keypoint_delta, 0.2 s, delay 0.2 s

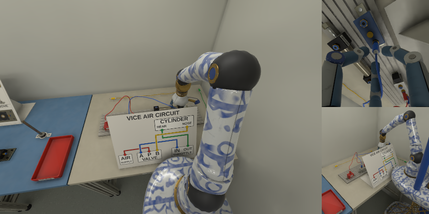R 106 615 487, -1 100 1, -77 0 -63, 27, tips 0 -21 146, 19 11 147, -19 11 147. Base. Head -8 50. Camera 735, 0 77 64, 100 0 0

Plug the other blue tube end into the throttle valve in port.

R499501498494500493510501507t500504500i495497500m505497500 B500500500 E500500
